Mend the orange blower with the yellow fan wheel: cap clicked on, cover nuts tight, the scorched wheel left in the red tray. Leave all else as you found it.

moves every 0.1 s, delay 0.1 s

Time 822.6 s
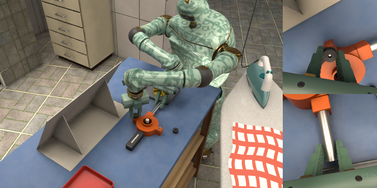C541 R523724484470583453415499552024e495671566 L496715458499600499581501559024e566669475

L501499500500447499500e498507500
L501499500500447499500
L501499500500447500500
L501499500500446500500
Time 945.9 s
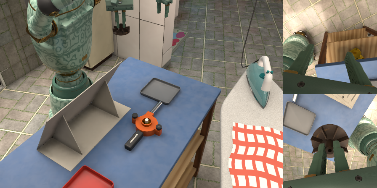C541 R479633515500600499401500488015e412601502 L532669628502600501560500420059e488624685

hold
hold
B500499500
B501493501
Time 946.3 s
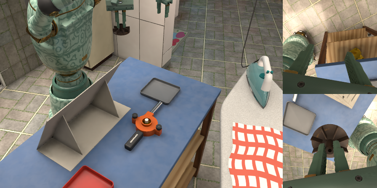C541 R480633515500600499401500488015e412601502 L533669628502600501560500420059e488624685

B501483503
B502473505
B503463507
B504455509
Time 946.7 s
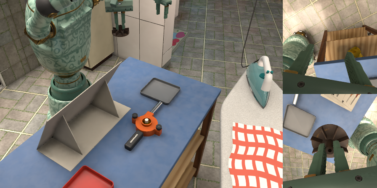C541 R478633508500600499401500487015e410601492 L530669622502600501561500421059e484624677

B504448510
B505441511
B505436512
B505433512
